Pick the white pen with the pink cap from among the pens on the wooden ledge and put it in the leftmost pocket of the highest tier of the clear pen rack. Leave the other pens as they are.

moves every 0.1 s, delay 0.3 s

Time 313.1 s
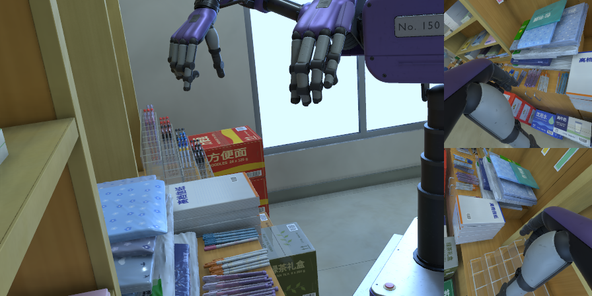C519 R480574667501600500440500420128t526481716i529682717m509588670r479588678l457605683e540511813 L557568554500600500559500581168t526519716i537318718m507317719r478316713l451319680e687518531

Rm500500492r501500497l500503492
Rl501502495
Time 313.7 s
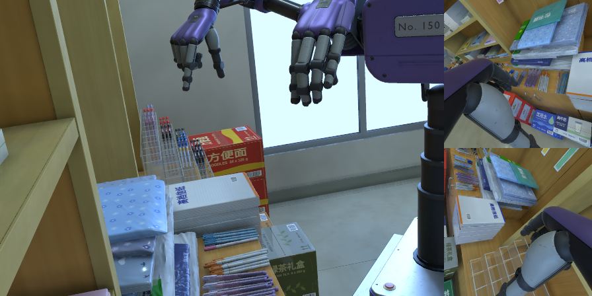C519 R480574667501600500440500420122t526481716i527683717m511576630r483570616l463568605e540511813 L557568554500600500559500581168t526519716i537318718m507317719r478316713l451319680e687518531

Re475526488
R501499503e474527486
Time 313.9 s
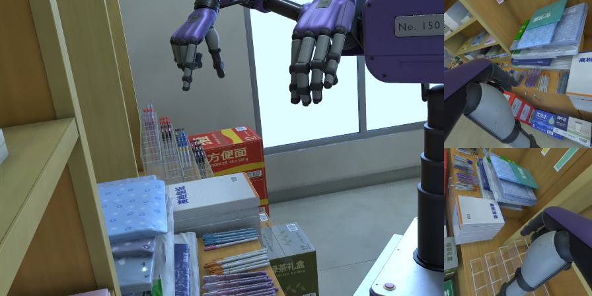C519 R480574667501600500440500420122t526481716i527683717m511576630r483570616l463568604e540512813 L557568554500600500559500581168t526519716i537318718m507317719r478316713l451319680e687518531

Re473529485
Re473530485
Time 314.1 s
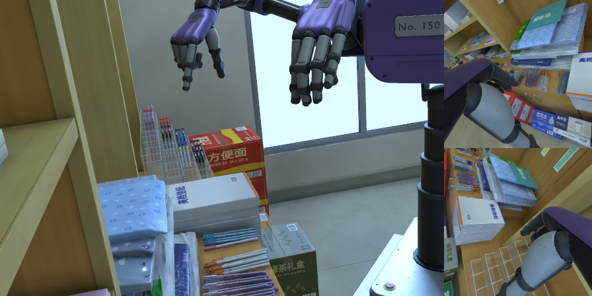C519 R480574667500600499440499420122t526481716i527683717m511576630r483570616l463569604e538516814 L557568554500600500559500581168t526519716i537318718m507317719r478316713l451319680e687518531

Re472531483
Re472532483
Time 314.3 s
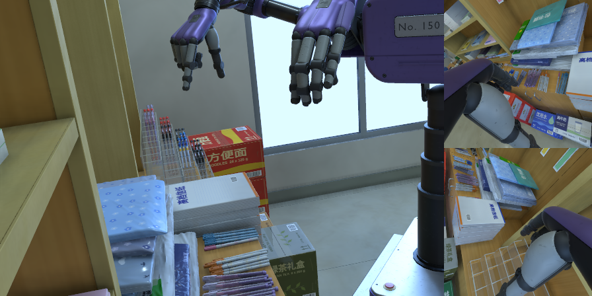C519 R480574667501600499440500420122t526481716i527683717m511576630r483570616l463569604e537518814 L557568554500600500559500581168t526519716i537318718m507317719r478316713l451319680e687518531

Re472532482
Re473531482
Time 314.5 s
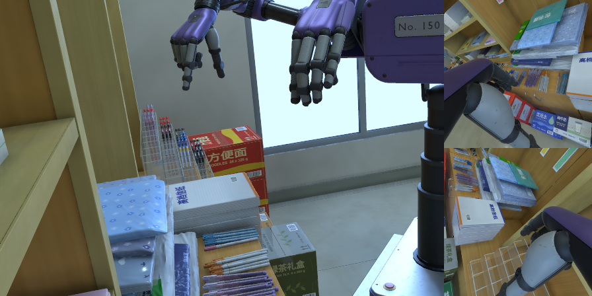C519 R480573667500600499440499420122t526481716i527683717m511576630r483570616l463569604e535523814 L557568554500600500559500580168t526519716i537318718m507317719r478316713l451319680e687518531

Re473531481
Re472532479
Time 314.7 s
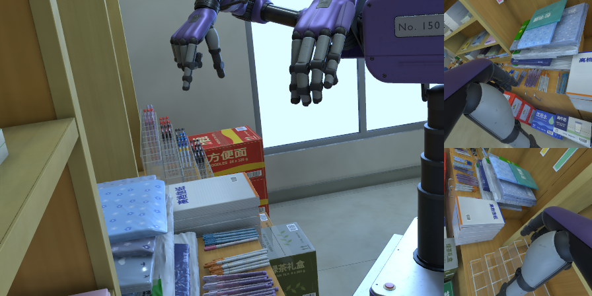C519 R480573667501600499440499420122t526481716i527683717m511576630r483570616l463569604e534526813 L557568554500600500559500581168t526519716i537318718m507317719r478316713l451319680e687518531

Re473533480
R501500499t500504501i500489502
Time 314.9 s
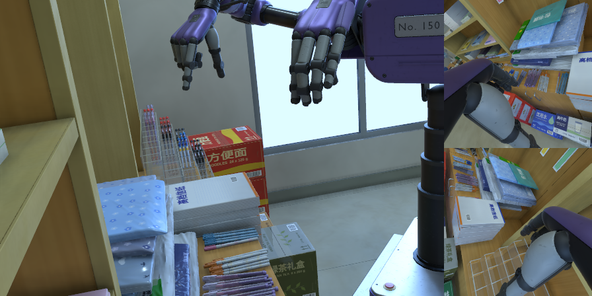C519 R480573667501600499440499420122t526481716i527683717m511576630r483570616l463569604e533527813 L557568554500600500559500581168t526519716i537318718m507317719r478316713l451319680e687518531

R502504486500498501500t500512501i500481502
R502508471500495502500t500511501i500483501
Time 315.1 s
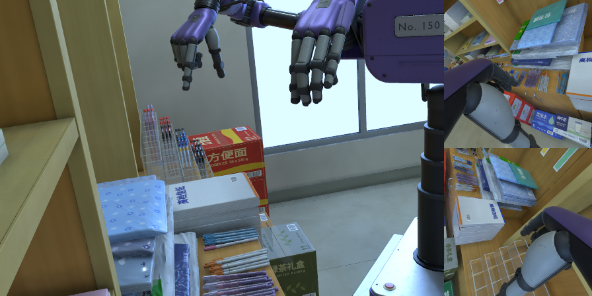C519 R480573667501600499440500420122t526481716i527683717m511576630r483570616l463569604e531531812 L557568554500600500559500581168t526519716i537318718m507317719r478316713l451319680e687518531

R503512460499494502500t500513500i500488500
R502514455499493502500t500512500i500488500
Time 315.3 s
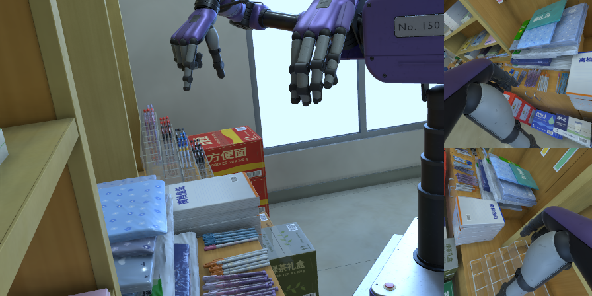C519 R480574665500600498441499419110t526487717i527670719m511576630r483570616l463569604e529534810 L557567554500600500559500581168t526519716i537318718m507317719r478316713l451319680e687518531

R503514453498493503500t500513500i500487500e454567434
R503515451498493503500t500513500i500488500e462558434
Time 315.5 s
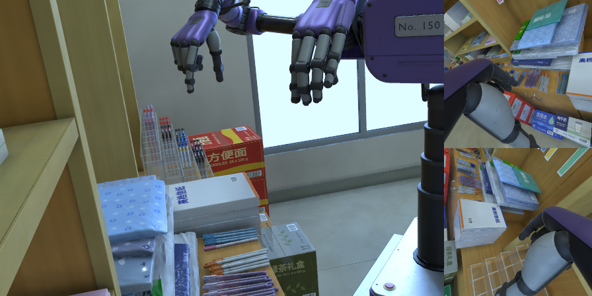C519 R481576656499600498444498417098t527495718i527661719m511576630r483570616l463569604e521542802 L557568554500600500559500581168t526519716i537318718m507317719r478316713l451319680e687518530

R504514449497492503500t500512500i500487500
R504513448497492504500t500512500i500488500
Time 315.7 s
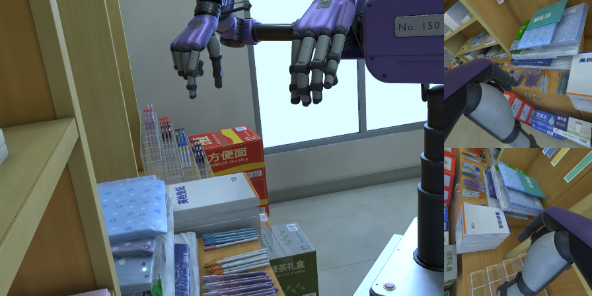C519 R481580646498600498449497414084t527504718i527652719m511576630r483570616l463569604e513554791 L557568554500600500559500581168t526519716i537318718m507317719r478316713l451319680e687518530

R503514448497493504500t500511500i500488500
R504514449497493504500t500511500i500495500
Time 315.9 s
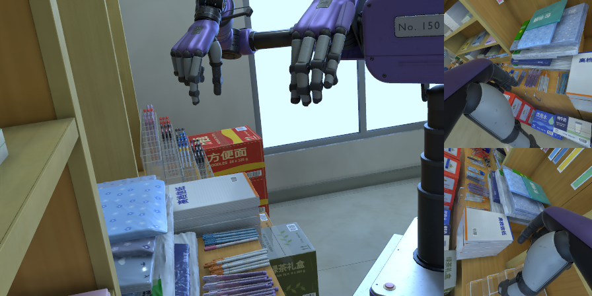C519 R482583634497600496454495412073t527512718i527645719m511576630r483570616l463569604e507563779 L557567554500600500559500581168t526519716i537318718m507317719r478316713l451319680e687518531

R504513449496493504500t500511500i500495500 L502499501
R504512450496493504500t500501500i499500500
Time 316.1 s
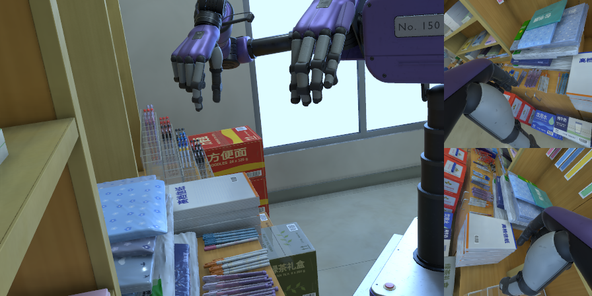C519 R482586623495600495459494409061t527519718i527637719m511576630r483570616l463569604e504571767 L557568554500600500559500581168t526519716i537318718m507317719r478316713l451319680e687518530

R503513450496493504500t500504500i500492500m500500498r500501498l500500499
R503513449495493504500t500501500i500499500m499500500r500501500l500499500
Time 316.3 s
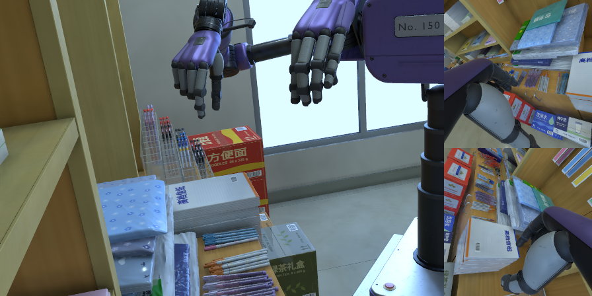C519 R483589612494600494464492407053t527526718i527634719m511576630r483570616l463569604e501576756 L557568554500600500559500581168t526519716i537318718m507317719r478316713l451319680e687518530

R503513449495493504500t500505500m500500501
R503513450495493504500t500504500i500497500m500500501r499500500l501500500
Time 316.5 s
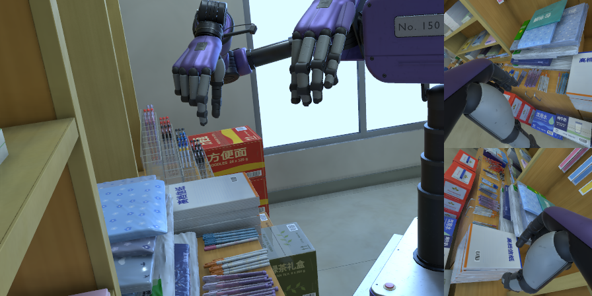C519 R483591603493600493468491406052t527526718i526633719m511576630r483570616l463569604e501578751 L557568554500600500559500581168t526519716i537318718m507317719r478316713l451319680e687518530

R503513450495493505500t501513498i501487498m500500495r499500495l501501496
R503513450495493505500t500501500i500501500m500501500r499500500l500501500
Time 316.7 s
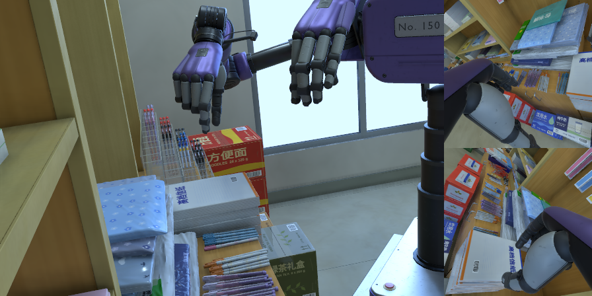C519 R484596589492599491475489404049t527529718i527631719m511576630r483571616l463568604e500584736 L557568554500600500559500581168t526519716i537318718m507317719r478316713l451319680e687518530

R503513449494494504500m500500502r500500501l500500501
R503514450494494504500
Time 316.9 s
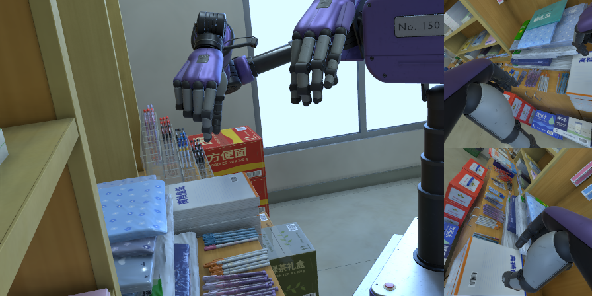C519 R485599578490599490481488403041t527534717i527626719m511576628r482571614l463568603e500586727 L557568554500600500559500581168t526519716i537318718m507317719r478316713l451319680e687518530

R502516451494494504500m500500501e511519456
R501519451495494504500e513519457
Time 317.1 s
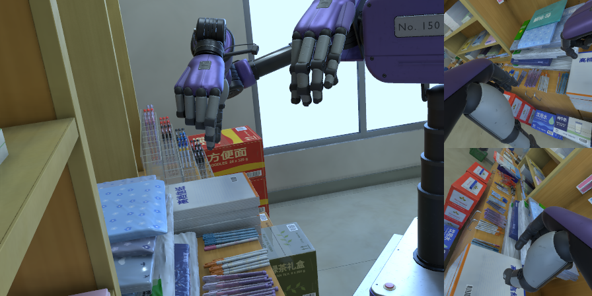C519 R485602567490599487486486402043t527533717i527630719m511576629r482570615l462569603e501589717 L557568554500600500559500581168t526519716i537318718m507317719r478316713l451319680e687518530

R499524454495495504500
R498527457495496504500
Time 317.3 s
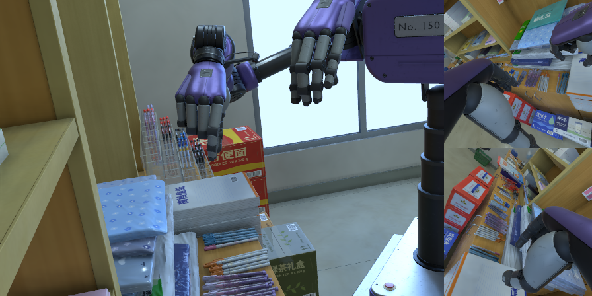C519 R486605556489598485492484402046t527532718i527632719m511576630r482571615l462568604e503591708 L557568554500600500559500581168t526519716i537318718m507317719r478316713l451319680e687518530

R497531461494497504500
R497534463495497504500
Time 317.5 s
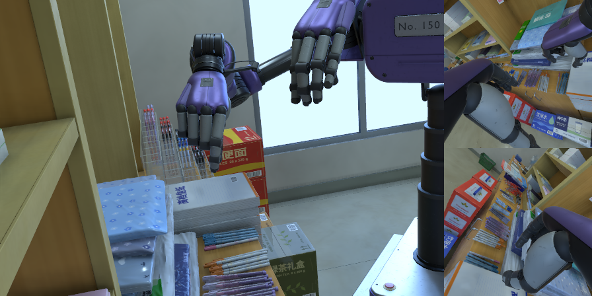C519 R486611545489598484497484401046t527532718i527632719m511576630r482571615l462568604e506593700 L557568554500600500559500581168t526519716i537318718m507317719r478316713l451319680e687518530

R496535466495497504500
R495533469495498504500
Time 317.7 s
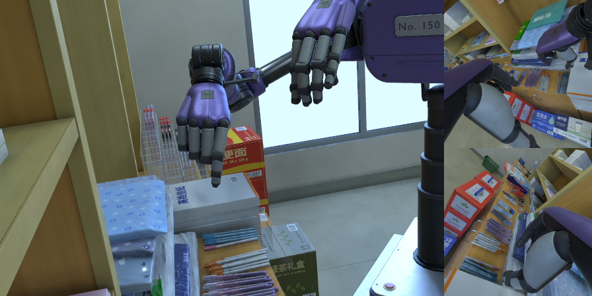C519 R486618536488598482500482402046t527532718i527632719m511576630r482571615l462568604e509596693 L557568554500600500559500581168t526519716i537318718m507317719r478316713l451319680e687518530

R496528475495499503500
R497521481496499503500
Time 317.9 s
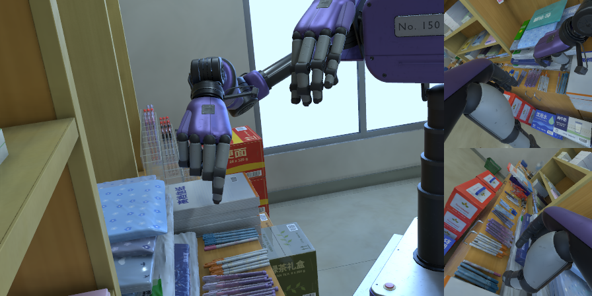C519 R485626528488597481504482402046t527532718i527632719m511576630r482571615l462568604e511598688 L557568554500600500559500581168t526519716i537318718m507317719r478316713l451319680e687518530

R499510490
hold
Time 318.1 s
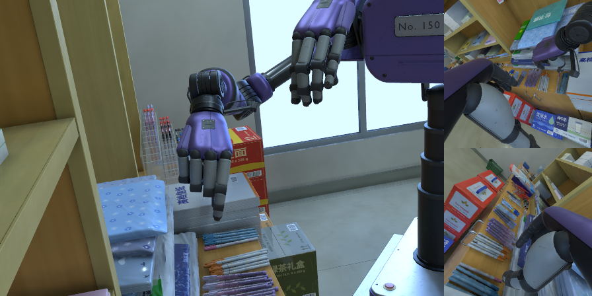C519 R484631523487597480505481402046t527532718i527632719m511576630r482571615l462568604e513599685 L557568554500600500559500581168t526519716i537318718m507317719r478316713l451319680e687518530

R500497502
hold
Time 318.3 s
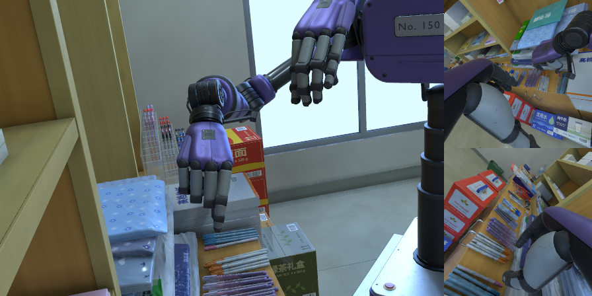C519 R484636519487597479507480402046t527532718i527632719m511576630r482571615l462568604e515601682 L557568554500600500559500581168t526519716i537318718m507317719r478316713l451319680e687518530

R500501501
R500509500
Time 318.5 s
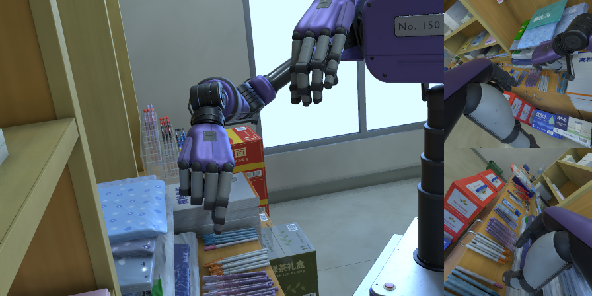C519 R484635519485596478506478403046t527532718i527632719m511576630r482571615l462568604e515602682 L557568554500600500559500580168t526519716i537318718m507317719r478316713l451319680e687518530

R500517500
R500525500
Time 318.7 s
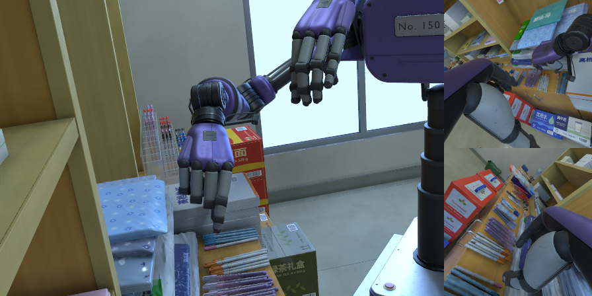C519 R483636519485596477506478403046t527532718i527632719m511576630r482571615l462568604e515602683 L557568554500600500559500581168t526519716i537318718m507317719r478316713l451319680e687518530

R499528500499500500500
R500525501
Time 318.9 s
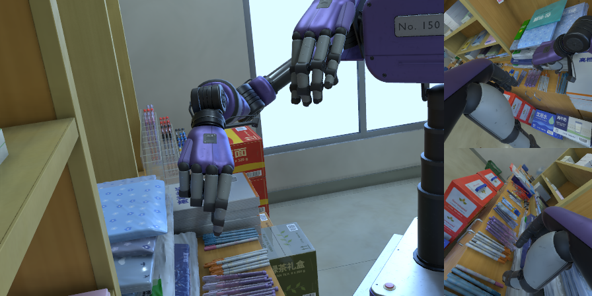C519 R483638519485596478506478403046t527532718i527632719m511576630r482571615l462568604e515603683 L557568554500600500559500581168t526519716i537318718m507317719r478316713l451319680e687518530

R501518502
R501509501
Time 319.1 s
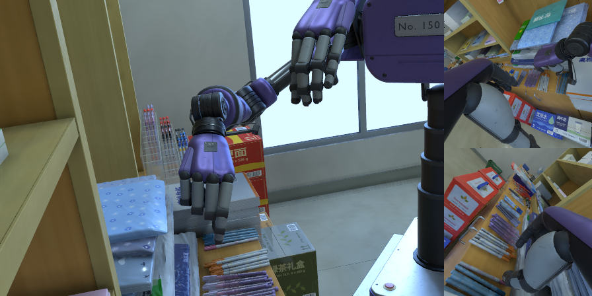C519 R483644518485596478506478403046t527532718i527632719m511576630r482571615l462568604e516605683 L557568554500600500559500581168t526519716i537318718m507317719r478316713l451319680e687518530

R501504500
R501501497
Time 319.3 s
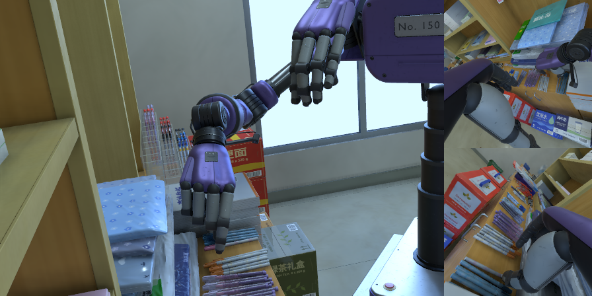C519 R483650518486596477506478403046t527532718i527632719m511576630r482571615l462568604e518607683 L557568554500600500559500581168t526519716i537318718m507317719r478316713l451319680e687518530

R502500494
R503500492
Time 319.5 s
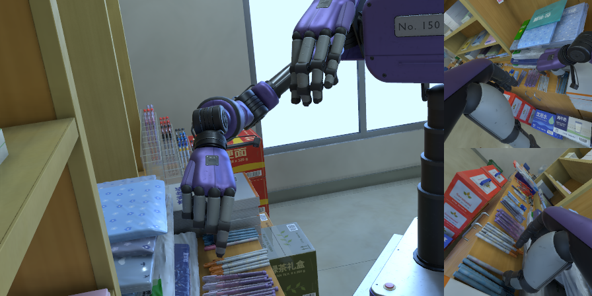C519 R483652518486596477506477403046t526532718i527632719m511576630r482571615l462568604e518609684 L557568554500600500559500581168t526519716i537318718m507317719r478316713l451319680e687518530

R503500491t500501500
R503501491
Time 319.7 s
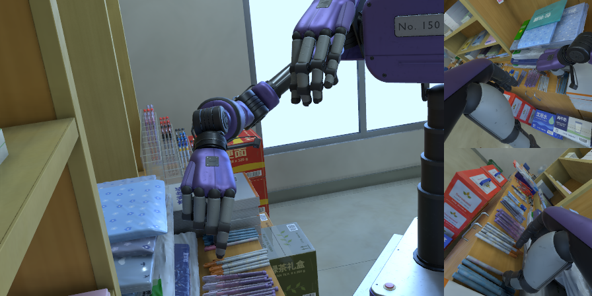C519 R483652517486596477506478403047t526531718i527632719m511576630r482571615l462568604e518609683 L557568554500600500559500581168t526519716i537318718m507317719r478316713l451319680e687518530

R503501490
R503501489t501504500
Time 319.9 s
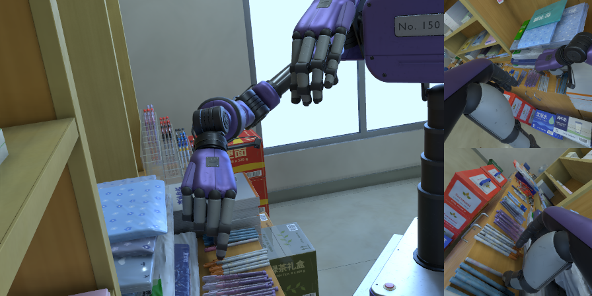C519 R484652515486596478506478403047t526531718i527632719m511576630r482571615l462568604e519608680 L557568554500600500559500581168t526519716i537318718m507317719r478316713l451319680e687518530

R503501490t501504500
R503500494t501504500
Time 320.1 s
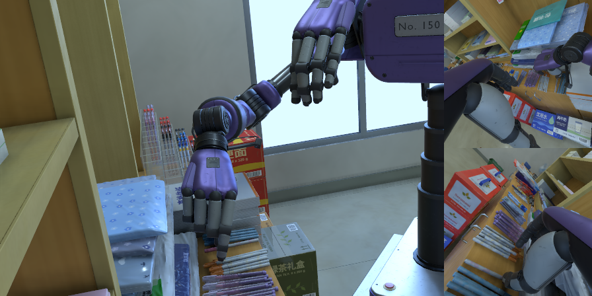C519 R484652513486597478506479402049t525529718i527632719m511576630r482571615l462568604e520607678 L558568554500600500559500581168t526519716i537318718m507317719r478316713l451319680e687518530

R502497499t502503500
R501491505500500500500
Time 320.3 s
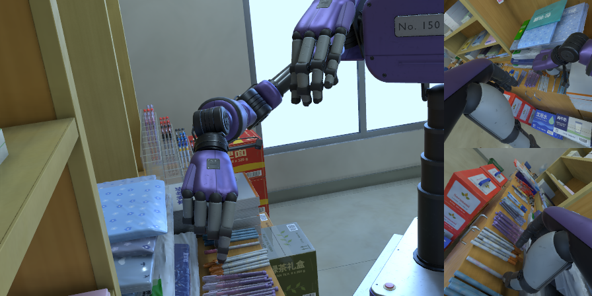C519 R484652510486597478506479402047t525531718i527632719m511576630r482571615l462568604e521606675 L557568554500600500559500581168t526519716i537318718m507317719r478316713l451319680e687518530

R499486511503500500500t501501500
R496486517508500500500t500499500
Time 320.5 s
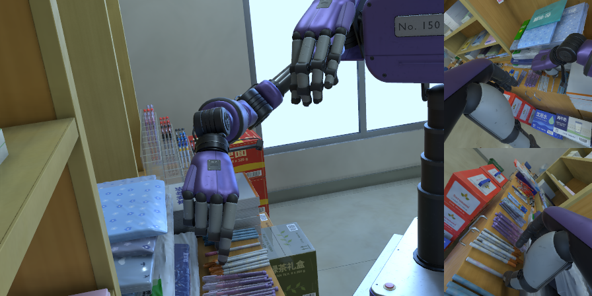C519 R484651510485596478506479402045t526533718i527632719m511576630r482571615l462568604e521606675 L557568554500600500559500581168t526519716i537318718m507317719r478316713l451319680e687518530

R494491522512499499500t499498500e497472478
R494496521513499498500
